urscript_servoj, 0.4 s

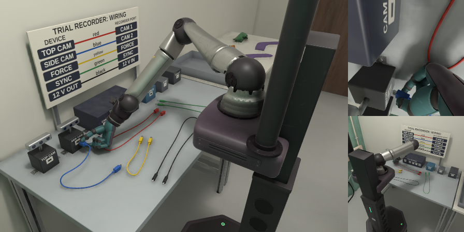R joints 30 82 45 96 -165 0 -98, 585 202 846, 49 86 -15, -9 -12 -99, 2, tips 18 34 125, 16 57 126, 6 45 63, -10 43 56, -22 42 51. Torso joints 773. Base. Camera -123 731 1502, 42 -73 -54, -85 -52 3
servoj([0.5152, 1.4255, 0.7856, 1.6837, -2.8764, 0.0002, -1.7129])
rq_move(250)
set_thumb([0.018, 0.034, 0.125])
set_index([0.016, 0.057, 0.126])
set_middle([0.006, 0.045, 0.063])
set_ring([-0.010, 0.043, 0.056])
set_little([-0.022, 0.042, 0.051])
set_torso([0.773])
set_base([0.000, 0.000, 0.0000])

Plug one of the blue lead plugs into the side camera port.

servoj([0.4976, 1.4114, 0.7747, 1.6874, -2.8813, 0.0389, -1.7436])
rq_move(255)
set_thumb([0.017, 0.044, 0.122])
set_index([0.017, 0.048, 0.123])
set_base([0.000, 0.000, -0.0001])
